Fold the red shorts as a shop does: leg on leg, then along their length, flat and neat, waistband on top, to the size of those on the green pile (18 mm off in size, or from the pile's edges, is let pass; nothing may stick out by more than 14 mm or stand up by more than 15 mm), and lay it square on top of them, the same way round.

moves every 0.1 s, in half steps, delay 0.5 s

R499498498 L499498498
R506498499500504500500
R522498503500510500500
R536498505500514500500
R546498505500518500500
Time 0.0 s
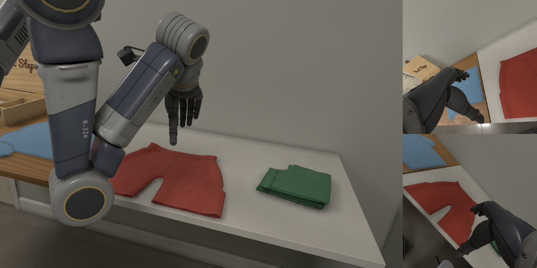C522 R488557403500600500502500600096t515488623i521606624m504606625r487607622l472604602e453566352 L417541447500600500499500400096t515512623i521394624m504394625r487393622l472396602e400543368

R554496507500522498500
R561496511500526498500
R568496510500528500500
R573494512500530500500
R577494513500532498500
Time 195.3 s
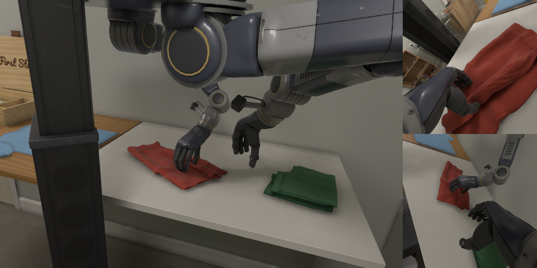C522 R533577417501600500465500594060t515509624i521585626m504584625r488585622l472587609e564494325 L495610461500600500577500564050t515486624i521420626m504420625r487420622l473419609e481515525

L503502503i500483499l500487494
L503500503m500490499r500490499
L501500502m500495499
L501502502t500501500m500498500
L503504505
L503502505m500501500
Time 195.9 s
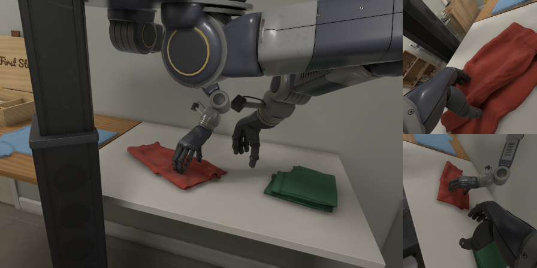C522 R533577417501600500465500594060t515509624i521585626m504584625r488585622l472587609e564494325 L495611462500600500577500564088t515505624i521402626m504401626r487402622l473405607e481515525

L503500503
L503500503
L503502503m500502500
L503502505
L503502505
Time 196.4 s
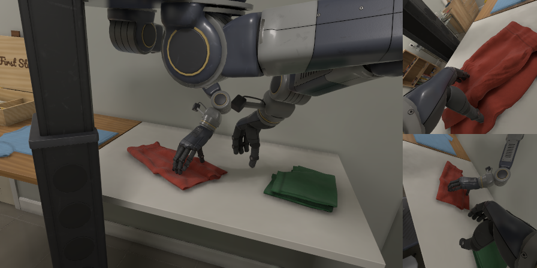C522 R533577417501600500465500594060t515509624i521585626m504584625r488585622l472587609e564494325 L496611463500600500577500564096t515511624i521395625m504394625r487395621l473399604e481516525

L503504503i500501500m501502501
L503502503
L505502503502500500500
L505502505
L503502505m500504501
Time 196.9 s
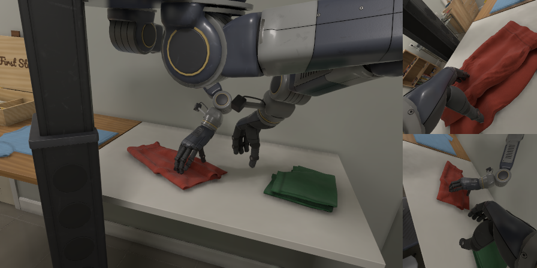C522 R533577417501600500465500594060t515509624i521585626m504584625r488585622l472587609e564494325 L498611464500600500577500564096t515511624i521395624m504395625r487395621l473399604e481516525

L503504505
L503504503i501501500m500505501
hold
hold
Li500503501m499505501
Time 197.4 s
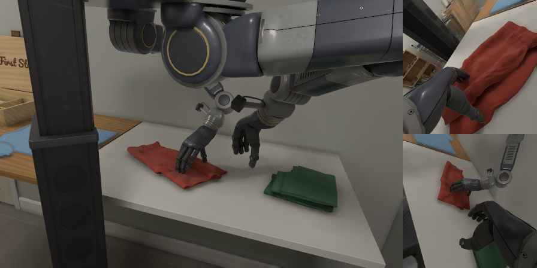C522 R533577417501600500465500594060t515509624i521585626m504584625r488585622l472587609e564494325 L499612465499600500577501564096t515511624i521396624m505394625r487395621l473398604e481516525

Li500505501m499506501
L500494500500500498500t500492501i499513502m499510501r500509500l500507503
L500486500501500496500t500489501i500515501m500513500r500513500l500510505
L500480502t500487500i500512500m500512500r500513500l500511504
L500476502t500490500i500509500m500511500r500513500l500512502
L502474500t500489500i500510500m500512500r500513500l500512501
L502474500t500487500i500505500m500512500r500512500l500505500
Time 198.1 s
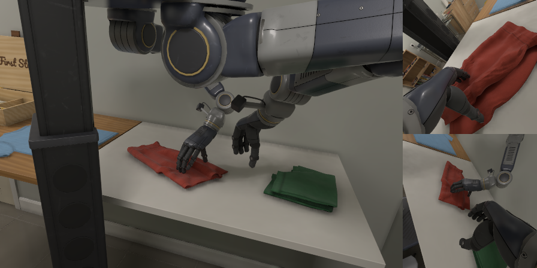C522 R533577417501600500465500594060t515509624i521585626m504584625r488585622l472587609e564494325 L499612465499600499577501564096t515511624i521398625m504395625r487395621l473398604e481517525

L504478501500500502500i500504500m500505500r500505500l500503500e502486500
L506482501t500497500i500503500m500505500r500503500e504488499
L507484504t500502500i500501500m500501500e502488500
L507488504t500488498i500508499m500505499
L507494504498500501500t500497500i500501500m500501500
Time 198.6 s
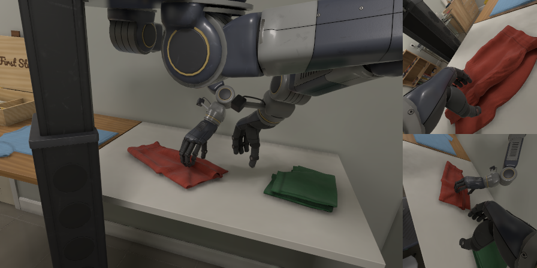C522 R533577417501600500465500594060t515509624i521585626m504584625r488585622l472587609e564494325 L500606466500600500577500564063t515493625i521417626m504414626r487416621l473418610e479513526

L505498503t500492499i500505499m500503499
L505504503t500504500i500497500m500499500
L505508503500500502500t500504500
L503510503
L504512501498500501500
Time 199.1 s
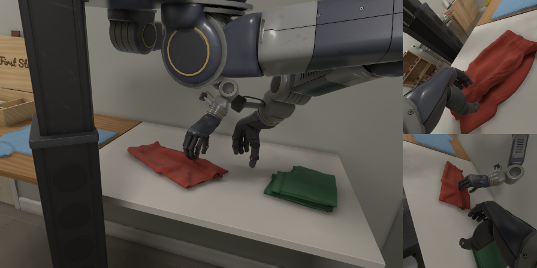C522 R533577417501600500465500594060t515509624i521585626m504584625r488585622l472587609e564494325 L502602467499600499577501564046t515484624i521423626m504422625r487422621l473421610e480510526

L502516500
L500518500500500502500
L500516502
L500516500
L500516500498500500500e507508496
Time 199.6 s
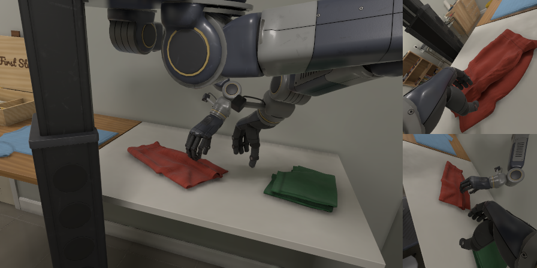C522 R533577417501600500465500594060t515509624i521585626m504584625r488585622l472587609e564494325 L504603468498600498577503564044t515483624i521423625m504423625r487422621l473421610e480512525

L500514500
L498512500500500502500
L498512500
L498508500
hold
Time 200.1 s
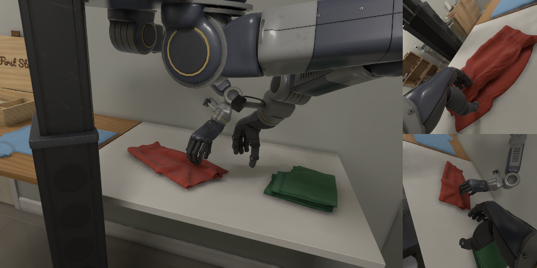C522 R533577417501600500465500594060t515509624i521585626m504584625r488585622l472587609e564494325 L504608468496600497577505564045t515483624i521423625m504423625r487422621l473421610e481516525

hold
L498498500498500501500t500496500i500504500m500504500r500504500l500502500
L498498500495502503500t500488500i500512500m500511500r500512500l500510500
L497498497t501487498i500507499m500503499r500505500l500505500
L495500497t502473493i500514497m500506498r500505500l500506500
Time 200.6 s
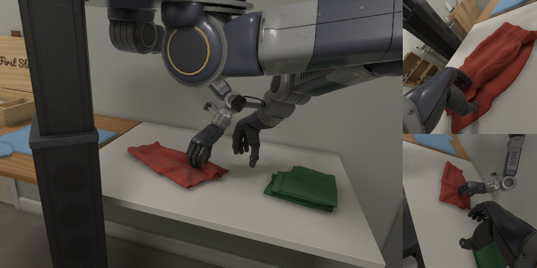C522 R533577417501600500465500594060t515509624i521585626m504584625r488585622l472587609e564494325 L504611468495600496577506564045t515483624i521423625m504423625r487422621l473421610e483518524

L493500496t504465486i499519494m500509497r500504500l500505500
L493500494t503472488i499516495
L493500494t502485494i499511497m500508499r500506500l500506500
L493500494t501493497i500510497r500505500l500505500
Lt500498500i500508498m500502501r500505500l500505500
